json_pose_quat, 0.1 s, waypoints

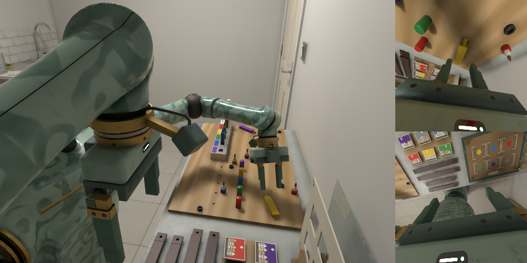R 378 -165 341, 0 0 -100, 0 -100 0, 110. L 606 290 82, 15 -42 -90, 94 34 0, 42. Base. Camera 512 -404 590, -18 88 -43, 98 20 -1
{"right": {"position": [0.378, -0.165, 0.341], "rotation": [0.000, 1.000, 0.000, -0.001], "gripper": 0.110}, "left": {"position": [0.606, 0.290, 0.082], "rotation": [0.186, 0.561, 0.796, -0.131], "gripper": 0.042}, "base": [0.000, 0.000, 0.000]}

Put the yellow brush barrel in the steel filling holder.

{"left": {"position": [0.610, 0.278, 0.067], "rotation": [0.179, 0.573, 0.789, -0.128]}, "base": [0.001, 0.000, 0.000]}
